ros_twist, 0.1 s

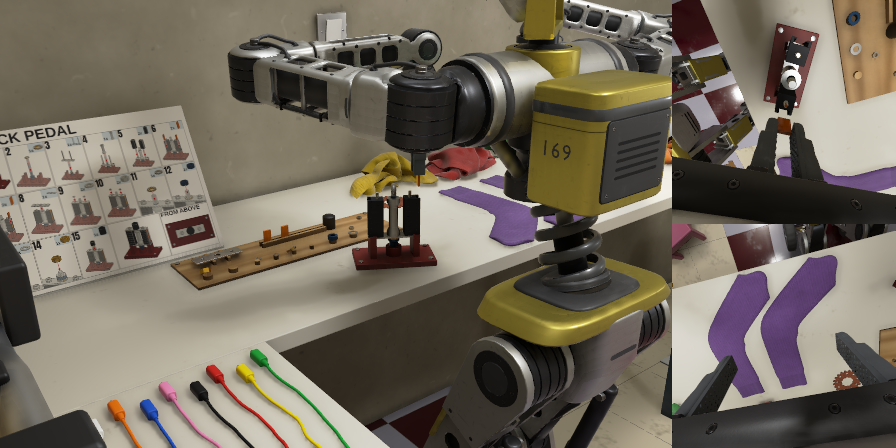R 299 -291 1052, 0 0 -100, 0 100 0, 110. L 285 17 1001, 0 0 -100, 86 -51 0, 15. Base. Camera -619 805 1347, 78 -52 -36, -57 -82 -3

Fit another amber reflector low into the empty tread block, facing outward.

right_twist: {linear: {x: 0.000, y: 0.000, z: 0.000}, angular: {x: 0.00, y: 0.00, z: 0.00}}
right_gripper: {position: 0.110}
left_twist: {linear: {x: 0.000, y: 0.000, z: -0.060}, angular: {x: 0.05, y: -0.08, z: 0.09}}
left_gripper: {position: 0.011}
cmd_vel: {linear: {x: 0.000, y: 0.000}, angular: {z: 0.00}}
